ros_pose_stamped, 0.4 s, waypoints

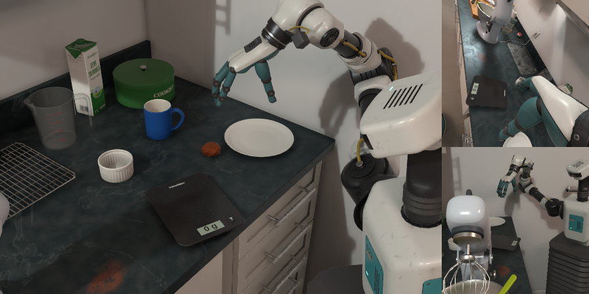R 288 -374 282, 0 0 -100, 100 0 0, 96, tips 15 -12 123, 21 106 124, 4 106 125, -13 107 122, -28 104 102. Camera 442 570 817, -9 -82 -57, -99 10 1
pose: {position: {x: 0.2883, y: -0.3736, z: 0.2824}, orientation: {x: -0.707, y: -0.707, z: 0.000, w: 0.000}}
gripper: {position: 0.0960}
thumb: {thumb_x: 0.0149, thumb_y: -0.0120, thumb_z: 0.1231}
index: {index_x: 0.0211, index_y: 0.1056, index_z: 0.1243}
middle: {middle_x: 0.0039, middle_y: 0.1063, middle_z: 0.1253}
ring: {ring_x: -0.0126, ring_y: 0.1067, ring_z: 0.1216}
little: {little_x: -0.0282, little_y: 0.1043, little_z: 0.1022}

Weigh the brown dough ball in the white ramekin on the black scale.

pose: {position: {x: 0.3046, y: -0.3816, z: 0.2796}, orientation: {x: -0.713, y: -0.701, z: 0.007, w: 0.011}}
